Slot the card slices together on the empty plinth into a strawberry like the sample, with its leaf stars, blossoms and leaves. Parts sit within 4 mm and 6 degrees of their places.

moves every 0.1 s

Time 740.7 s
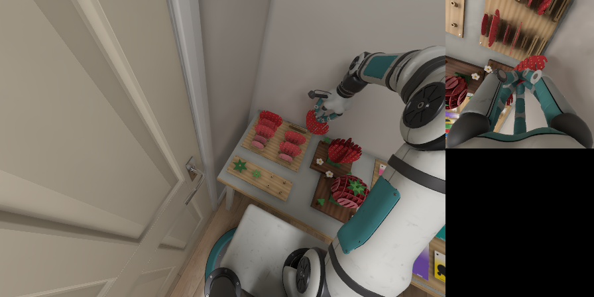C561 R606653368493600507588503547009t500489647i510497647m507512647r493512646l492498650e577544280

R514485489498518500500
R514486488498518499500t500504498i495503497
R514485488499517499500
R514486488498517499500
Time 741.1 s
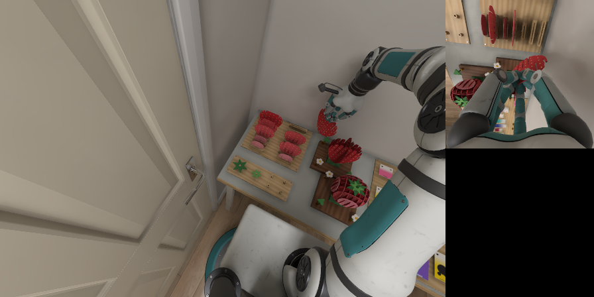C561 R612647363496600506598503521009t500489647i510497647m507512647r493512646l492498650e577542275

R514486488498518499500
R514487489498518500500
R515487488498518500500t500503497
R516487488499518499500
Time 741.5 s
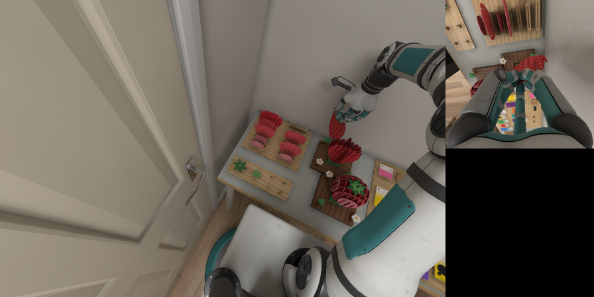C561 R619641359498600504600502493009t500489646i510497647m507512647r493512646l492498650e578540272

R515487488499518499500i496503497l506505496
R515488487498518500500t500503498
R515489487498518500500
R515489487498518499500
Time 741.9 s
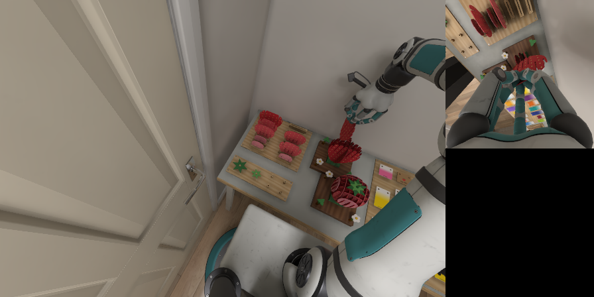C561 R624637354499600502595502468010t500489646i510497647m507512647r493512646l492498649e579539269

R516490487498517499500
R517494486499512499500
R517499487499507500500
R510504491
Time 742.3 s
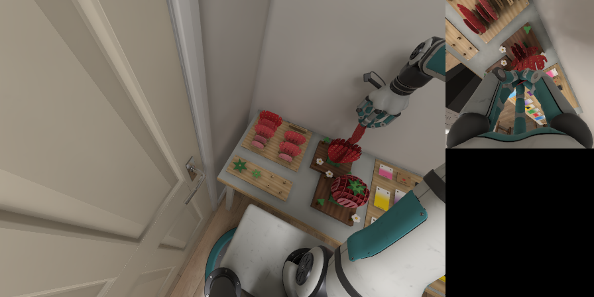C560 R631634349500600500587500451010t500489646i510497647m507512647r493512646l492498649e581538267

R503508496
hold
R500501499
hold
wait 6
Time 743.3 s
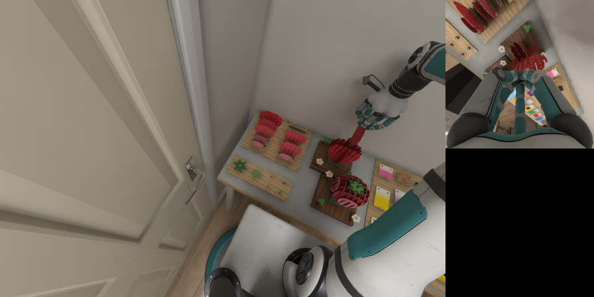C560 R632637348500600499587500451010t500489646i510497647m507512647r493512646l492498649e581539268

R500500496503503504500
R500502494505506507500
R499504494504504505500
R497506496503501501500
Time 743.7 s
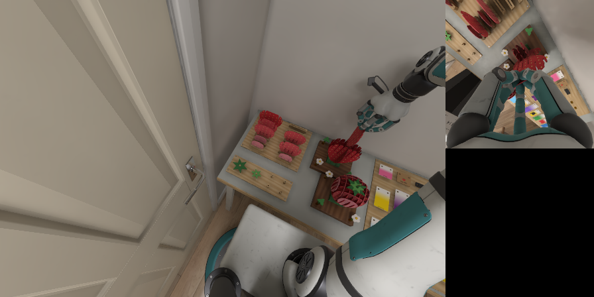C560 R632638347494600504584508446010t500489646i510497647m507512647r493512646l492498649e582538266

R497507498
R498507499t500502498
R500507499
R501507499
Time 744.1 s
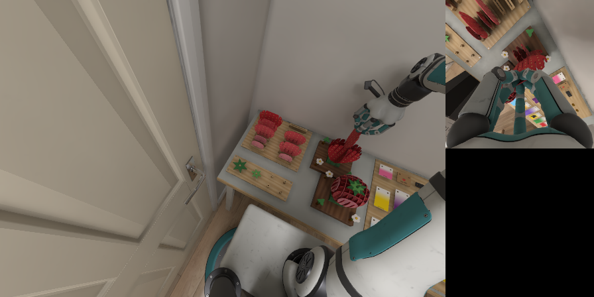C560 R631641347494600506584508446010t500489646i510497647m507512647r493512646l492498649e582538266

R501510499i497504497
R500512499l505506497
R500513499
R500514499
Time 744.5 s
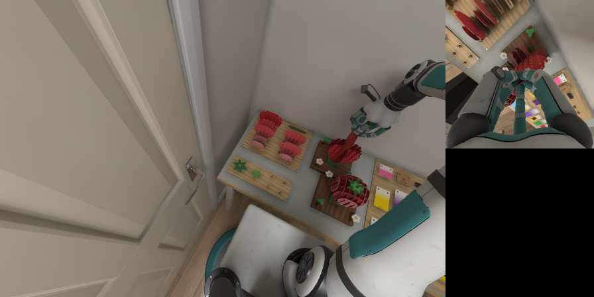C560 R631646347494600506584508446010t500489645i510497647m507511647r493512646l492498649e583539268

R501514499
R501514499
R500511499
R500507498
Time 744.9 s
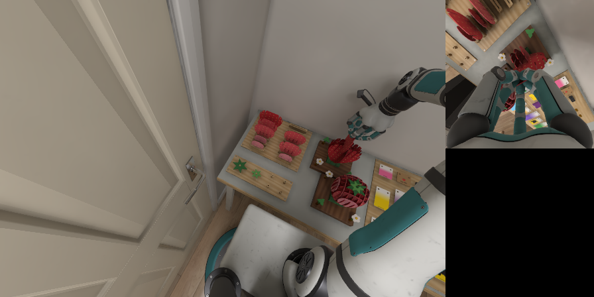C560 R631651347494600506584508446010t500489645i510497647m507511647r493512646l492498649e585541270

R500504498
hold
Ri496503498
hold
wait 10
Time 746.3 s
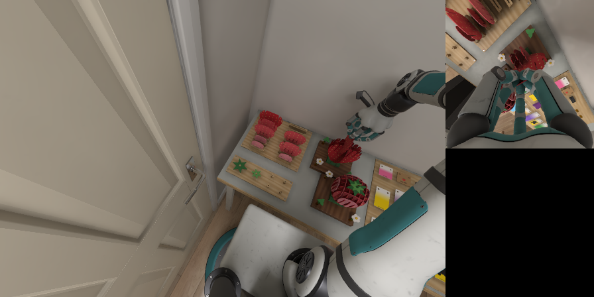C560 R631653347494600506584508446010t500488645i510497647m507511647r493512646l492498649e585541270

R500504498501499499500
R499508497502498499500
R500509499501499500500
R501509501499500501500l505505497
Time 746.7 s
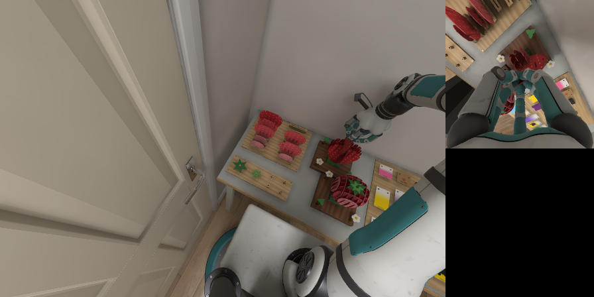C560 R631655347494600507585509448010t500488645i510497647m507511647r493512646l492498649e585541270

R503512502497500502500
R503514502497500502500
R503516500
R502515498500499501500
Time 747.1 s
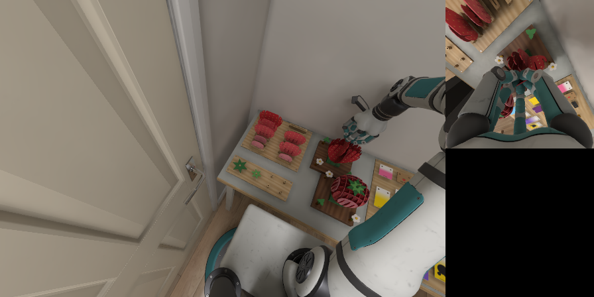C561 R632661348492600504584509447010t500488645i510497647m507511647r493512646l492498650e588545274

R501509497
R500503498
hold
hold
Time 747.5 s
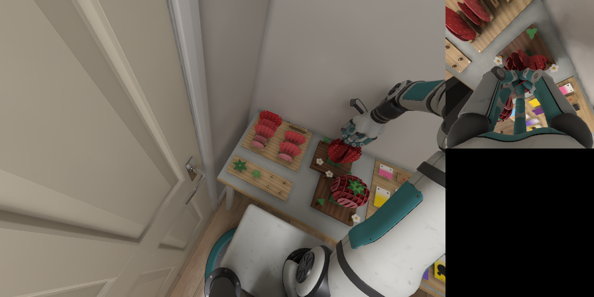C560 R632663348491600504585509448010t500488645i510497647m507511647r493512646l492498650e589546275

hold
hold
hold
hold
Rt500503499
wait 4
R500500499t500502499m498496498r501496498l504505497
Rt500497499i502501499m500499499r499499499l497503498
Rt500491500i508499500m503503500r497502500l486499501
Rt500489500i511498500m504504500r496504500l483498500
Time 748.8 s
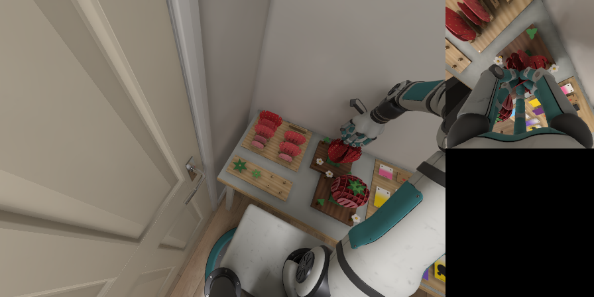C560 R632664348491600504585509448013t500486645i511497646m507512647r492513646l490498649e589546275

Rt500492501m505504500r496504500l487498498
R500499499i507498500r496503500l492497496
R500495499t500500501i502499500m501501500r498501500l499498498
R499488499i500499500l501499500
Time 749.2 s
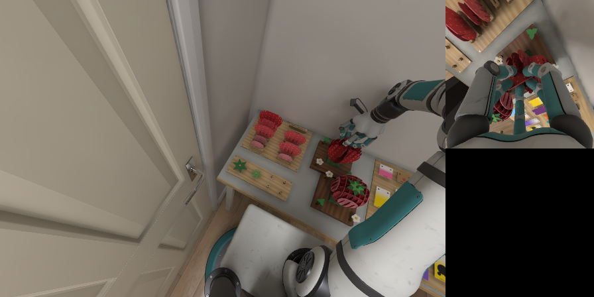C561 R632663348491600504585509448025t500478646i521495646m512516647r488516646l478495646e589546275

R498484499500497499500t500501500i499500500l503500501
R497487499500491498500t500501500
R496493499499486496500t500501500i499500500l502500500
R496497499499485496500t500501500
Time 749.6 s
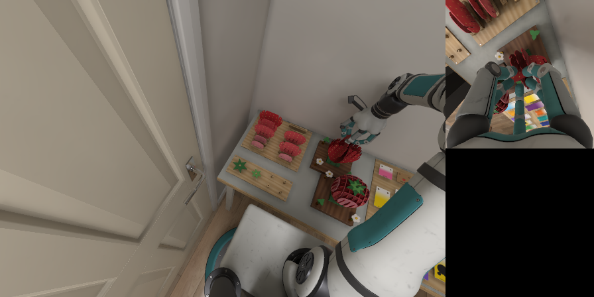C560 R631658348495600502592505461024t500479646i520494646m511516646r488516646l480495647e586544273

R496499500499485496500t500501500l501499499
R496501499500484496500
R496503499500486496500i499500500l501499500
R498507498500493498500
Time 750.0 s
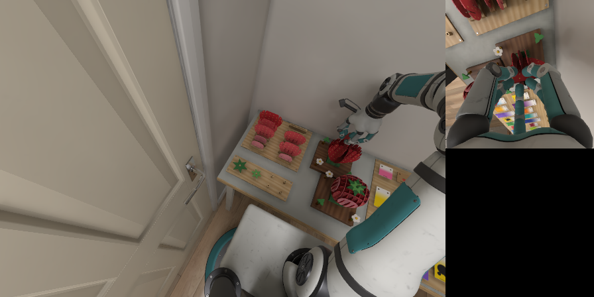C560 R629659348500600501598500481024t500480646i519494646m511516646r488516646l481494646e584543273

R500510499
R501512498r500500501
R501513498
R501513498
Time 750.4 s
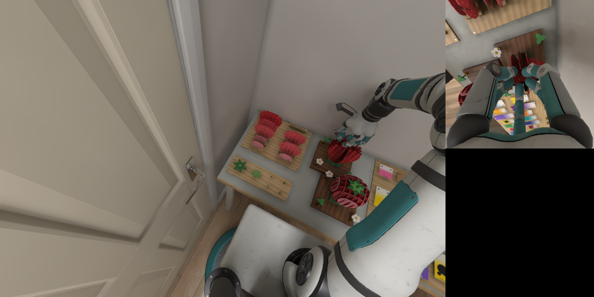C560 R630664348501600501598500482022t500480646i519494646m512515646r488515646l481494647e585544275

R500512499r500502501
R500509499m500502501r500502502
R500506498
Rm500502501r500503502
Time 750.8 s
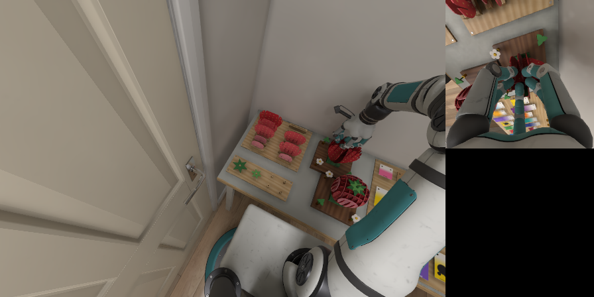C560 R630667348501600501598499482021t500480646i519494646m512515646r489514646l481494647e586546277

hold
Rm499503501
Rr499504502
R500501499i501499500m500504501r498505502l499500500
R500499499r498506502
R501493499m500504501
R501482498r498505501
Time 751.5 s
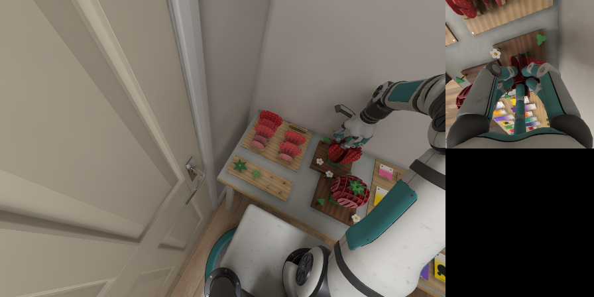C561 R630666348500600500598500482026t500480646i519494646m512518647r488518648l481494647e586545276

R497471501500497500500m500500499r500500499
R488467506500490500500m500498499r500498499
R479471513500485500500r501497499
R472480519500483500500
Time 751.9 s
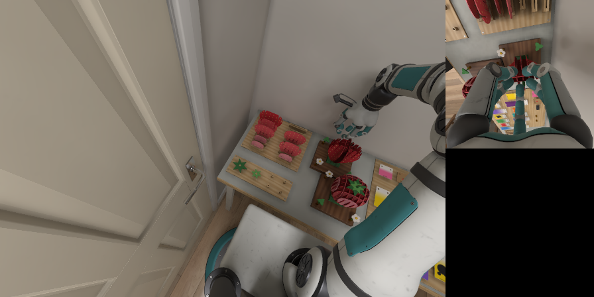C560 R625654352501600501600499495026t500480646i519494646m512517647r488518647l481494647e581542273

R468488522500482500500
R466494523499482500500
R465496524500482500500
R465498523500482501500
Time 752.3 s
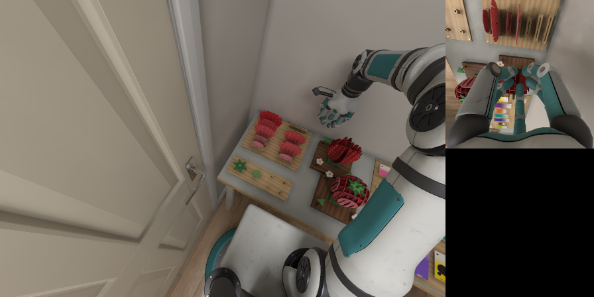C561 R608650364501600500596499527024t500480646i519494646m512517646r488517647l481494647e576542277

R465498522500482501500
R466499523500482500500
R466499523501482500500
R466500523501482501500
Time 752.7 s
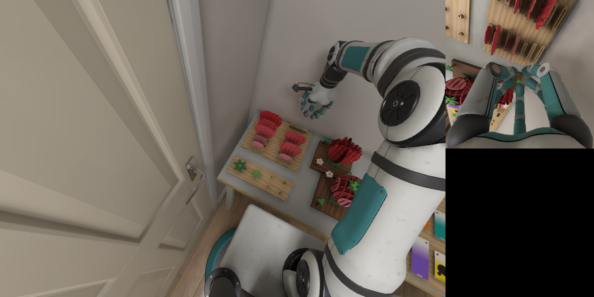C561 R594650373501600500587499549024t500480646i519494646m512517646r488517647l481494647e571545283

R466499523500483501500
R465500523500483500500
R465502523501482500500
R466506523500482500500
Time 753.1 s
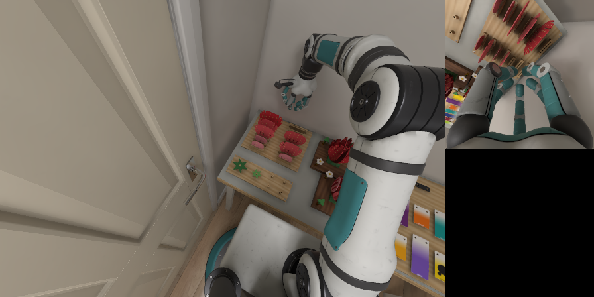C561 R577651386501600500568499573024t500480646i519494646m512517646r488517647l481494647e566550290

R468511522500482500500
R471518520501483500500
R477522515501487501500
R486525508500494501500
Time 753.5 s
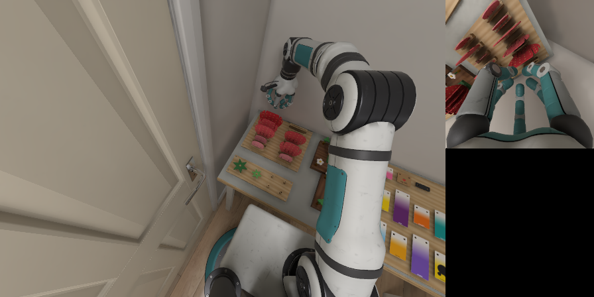C561 R565660394501600500550500587024t500480646i519494646m512517646r488517647l481494647e562559298

R495523503
R499516500501500500500
R500508498
R500503498
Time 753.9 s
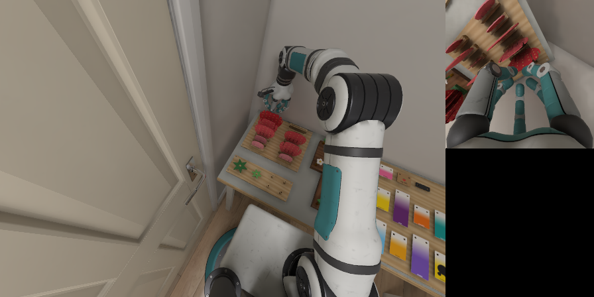C561 R564667394501600500550499587024t500480646i519494646m512517646r488517647l481494647e561562301

hold
hold
hold
R501506498
R501515497500499501500
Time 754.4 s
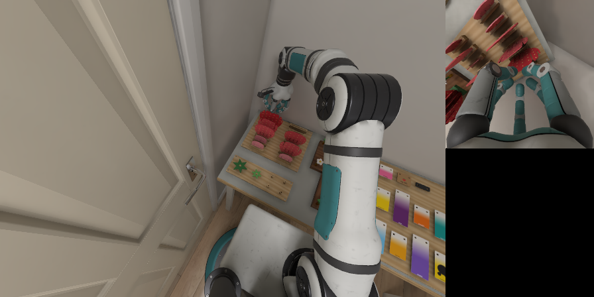C561 R564668395501600500550499587024t500480646i519494646m512517646r488517647l481494647e561563301

R500518498
R500515498
R500512498
R500508498
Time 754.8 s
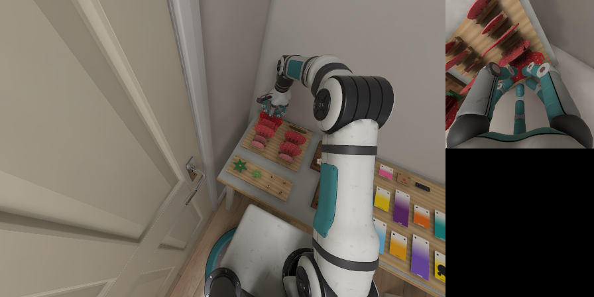C561 R564675394500600500549500587024t500480646i519494646m512517646r488517647l481494647e561565303

R500505497
R499504497
hold
R500500498
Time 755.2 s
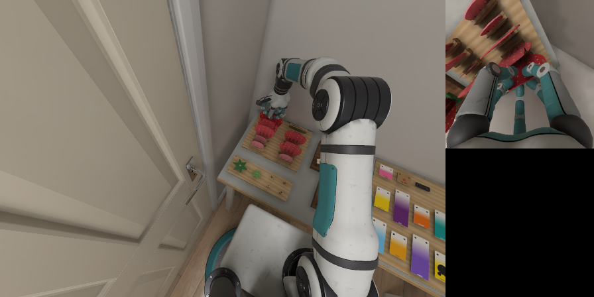C561 R564678394500600500549500587024t500480646i519494646m512517646r488517647l481494647e561566304

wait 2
Rt500501500i499500500m500499500r501498500l502500500
Rt500504500i496502500m498496500r503496500l505501500
Rt500504500r503496500
Rt500505500i495502500m497496500r503495500l505502500
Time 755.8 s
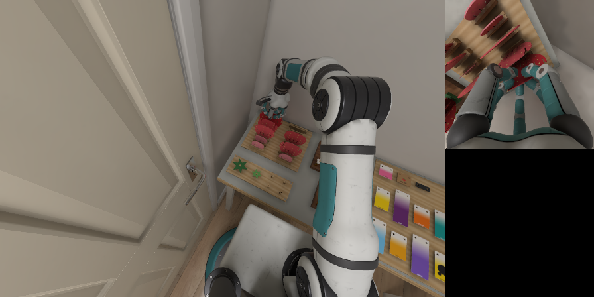C561 R564678394500600500549500587019t500483646i517495647m511514647r490514647l484495647e561566304

Rt500505500i495501500m497496500r503495500l506502500
Ri495501500m497496500r503495500l505502500
Rt500505500i495502500m497496500r501499499l506502499
Rt500505500i494502500m499499500r500500499l507503499
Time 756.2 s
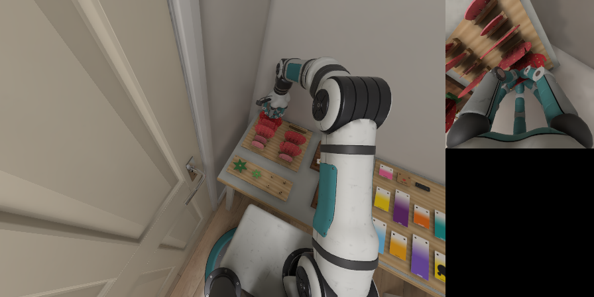C561 R564678394500600500549500587010t500488647i513495647m508511647r493511648l488495648e561566304

Rt500505500i494503499m500500499l508503500
Rt500506500i492503501l508503501
R500497499i491503501m499497499r501498499l508502500
R500486499t500505497i492502495m496493497r503494497l509502494
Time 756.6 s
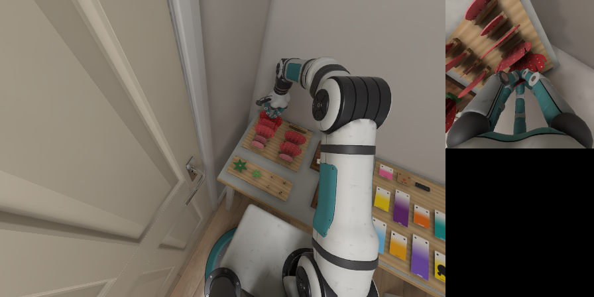C561 R564677394500600500549500587011t500490649i511497650m508513647r492513647l490497651e561566304

R502474498500499500500l509502492
R510467492500492500500
R518465487500485500500
R524467484500482500500t500504497l507502495
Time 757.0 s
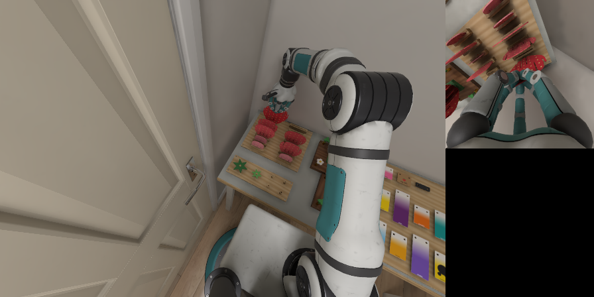C561 R567666392500600500541500591008t500490647i510497648m507511647r492512647l491498649e563559298

R528471481500482500500i494502496l507503495
R529473480500482500500
R530474479499481500500t500504498i494503496l507503496
R530475479499481500500
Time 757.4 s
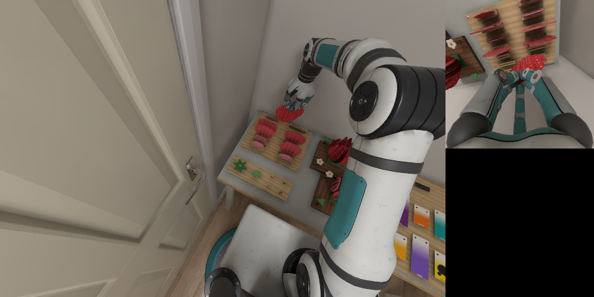C561 R580653383499600500511500599008t500490647i510497648m507511647r492512647l491498648e567550289

R531476479500482500500t500503498i495503496
R531477478500482499500l506503496
R532478478500481499500
R532479478500481500500t500503498i495503497
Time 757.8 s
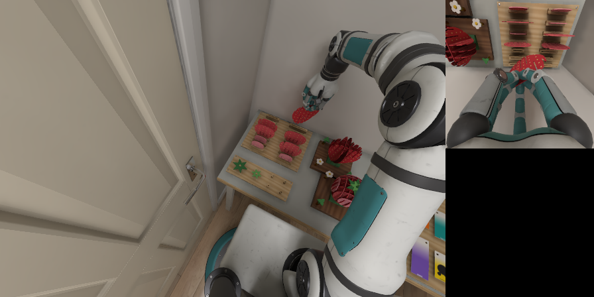C561 R592644375500600500486500599008t500490647i510497647m507511647r492512647l491497648e571544281

R532479478500482500500l506504496
R532480478499482500500
R533481478499482500500
R534482477500481500500
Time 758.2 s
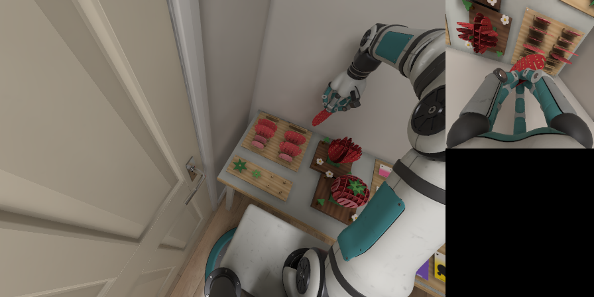C561 R606635366499600500458500591008t500490646i510497647m507511647r492512647l491498648e575540274

R534483476500481499500l505504496
R534485476500482499500
R534486477500482500500i496504497
R535489476500481500500l505504497
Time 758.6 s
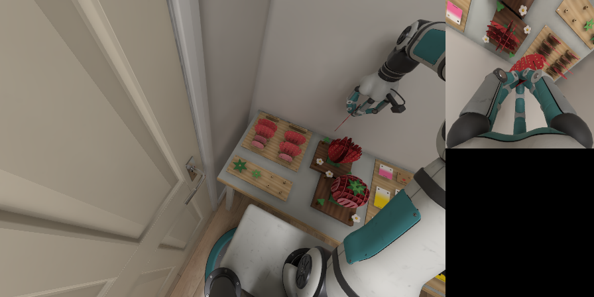C560 R621628356500600500434500576008t500490646i510497647m507511647r492512647l490498647e578538268

R536492476500481499500t500502498
R535499476500483499500
R532508478500485500500
R523518484500490500500
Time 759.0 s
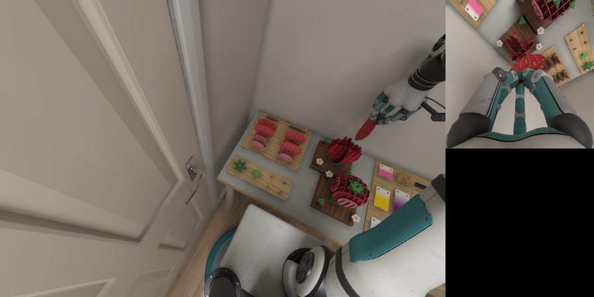C560 R638628345500600500415500553009t500490646i510497647m507511647r492512647l490498648e582538264

R514523490
R505519495
R501512498
R500505498
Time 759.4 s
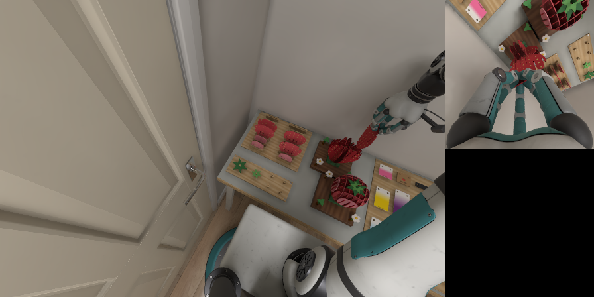C560 R642636342500600500413500550009t500490646i510497647m507511647r492512647l490498648e584539265

R500501498
hold
Rl504505497
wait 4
R502505504496502501500i497504498
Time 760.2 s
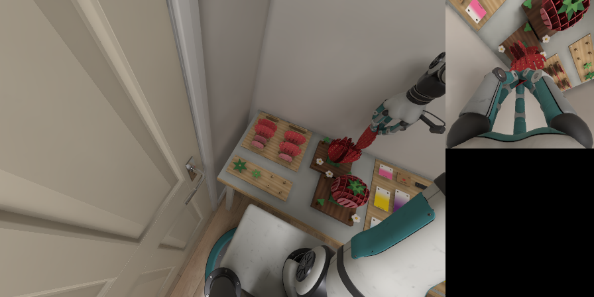C560 R642637342500600500413500550009t500490646i510497647m507511647r492512647l490498648e584539266

R504510507493504502500
R504511506
R502508501i497504497
R499506497500500500500
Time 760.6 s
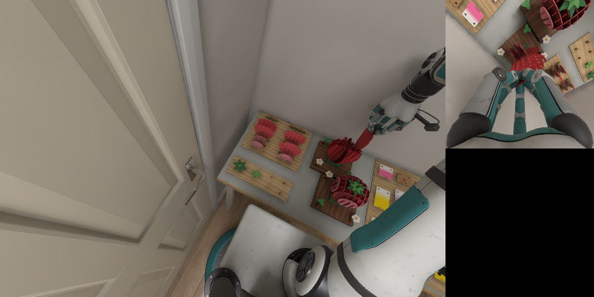C561 R643641344498600494415502553009t500490646i510497647m507511647r492512647l490498648e588543271

R499507497
R500510499
R500512499
R499513498
